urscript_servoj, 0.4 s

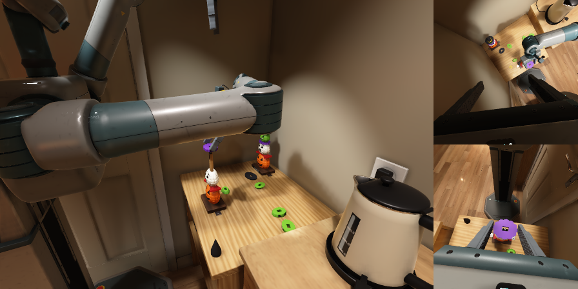R joints 93 13 -88 83 -55 101 -102, 503 9 288, -56 4 -83, 8 100 0, 68. L joints 152 -16 147 48 33 109 139, 612 180 713, 6 -3 -100, -48 -88 0, 128. Torso joints 713. Base. Camera 253 -659 577, 36 85 -38, 92 -40 -3
servoj([1.6186, 0.2302, -1.5438, 1.4446, -0.9534, 1.7635, -1.7772]) # right
rq_move(119) # right
servoj([2.6493, -0.2813, 2.5586, 0.8383, 0.5748, 1.8954, 2.4344]) # left
rq_move(0) # left
set_torso([0.713])
set_base([0.000, 0.000, 0.0000])

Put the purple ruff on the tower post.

servoj([1.5983, 0.2291, -1.5523, 1.4453, -0.9731, 1.7499, -1.7851]) # right
rq_move(132) # right
set_base([0.000, 0.000, -0.0001])
